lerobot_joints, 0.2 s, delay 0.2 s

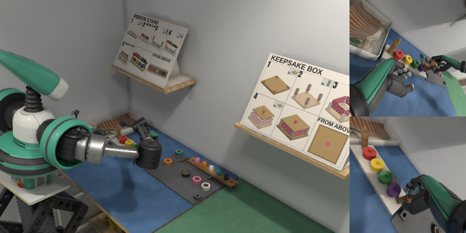R joints 79 47 -87 102 49 -55 49, 557 -113 91, -1 2 -100, 96 29 0, 27, tips 15 27 123, 23 69 125, 6 70 124, -10 41 65, -21 39 58. L joints 0 13 5 108 73 -63 29, 460 106 90, -6 -97 -24, -96 -1 26, 22, tips 15 -28 124, 21 -66 126, 4 -66 125, -13 -66 122, -27 -68 109. Torso joints 243. Base. Camera -641 -1279 1165, 68 56 -47, 64 -77 1
{"right_j1.pos": 79.5, "right_j2.pos": 47.0, "right_j3.pos": -87.2, "right_j4.pos": 102.3, "right_j5.pos": 49.5, "right_j6.pos": -54.7, "right_j7.pos": 49.3, "right_grip.pos": 28, "right_thumb_x.pos": 15.2, "right_thumb_y.pos": 27.0, "right_thumb_z.pos": 123.3, "right_index_x.pos": 23.5, "right_index_y.pos": 69.0, "right_index_z.pos": 125.0, "right_middle_x.pos": 6.0, "right_middle_y.pos": 69.5, "right_middle_z.pos": 124.1, "right_ring_x.pos": -9.8, "right_ring_y.pos": 40.6, "right_ring_z.pos": 64.9, "right_little_x.pos": -21.3, "right_little_y.pos": 39.4, "right_little_z.pos": 58.3, "left_j1.pos": 0.0, "left_j2.pos": 13.0, "left_j3.pos": 4.6, "left_j4.pos": 108.0, "left_j5.pos": 73.5, "left_j6.pos": -63.3, "left_j7.pos": 29.0, "left_grip.pos": 23, "left_thumb_x.pos": 15.0, "left_thumb_y.pos": -28.4, "left_thumb_z.pos": 123.9, "left_index_x.pos": 21.0, "left_index_y.pos": -65.5, "left_index_z.pos": 125.8, "left_middle_x.pos": 4.0, "left_middle_y.pos": -65.6, "left_middle_z.pos": 125.0, "left_ring_x.pos": -12.7, "left_ring_y.pos": -66.0, "left_ring_z.pos": 121.7, "left_little_x.pos": -27.3, "left_little_y.pos": -67.9, "left_little_z.pos": 109.2, "t1.pos": 242.6, "forward.pos": 0.0, "left.pos": 0.0, "turn_left.pos": 0.0}

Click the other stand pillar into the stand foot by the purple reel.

{"right_j1.pos": 79.2, "right_j2.pos": 47.9, "right_j3.pos": -87.1, "right_j4.pos": 102.3, "right_j5.pos": 49.8, "right_j6.pos": -54.1, "right_j7.pos": 48.5, "right_grip.pos": 35, "right_thumb_x.pos": 15.3, "right_thumb_y.pos": 22.7, "right_thumb_z.pos": 124.3, "right_index_x.pos": 23.5, "right_index_y.pos": 71.5, "right_index_z.pos": 125.3, "right_middle_x.pos": 6.3, "right_middle_y.pos": 71.0, "right_middle_z.pos": 125.2, "right_ring_x.pos": -9.8, "right_ring_y.pos": 41.0, "right_ring_z.pos": 66.0, "right_little_x.pos": -21.2, "right_little_y.pos": 38.6, "right_little_z.pos": 59.3, "left_j1.pos": 0.0, "left_j2.pos": 13.0, "left_j3.pos": 4.6, "left_j4.pos": 108.0, "left_j5.pos": 73.5, "left_j6.pos": -63.3, "left_j7.pos": 29.1, "left_grip.pos": 23, "left_thumb_x.pos": 15.0, "left_thumb_y.pos": -28.4, "left_thumb_z.pos": 123.9, "left_index_x.pos": 21.2, "left_index_y.pos": -65.3, "left_index_z.pos": 125.2, "left_middle_x.pos": 3.9, "left_middle_y.pos": -66.4, "left_middle_z.pos": 125.4, "left_ring_x.pos": -12.7, "left_ring_y.pos": -66.1, "left_ring_z.pos": 121.7, "left_little_x.pos": -27.2, "left_little_y.pos": -68.1, "left_little_z.pos": 109.3, "t1.pos": 242.6, "forward.pos": 0.0, "left.pos": 0.0, "turn_left.pos": 0.0}
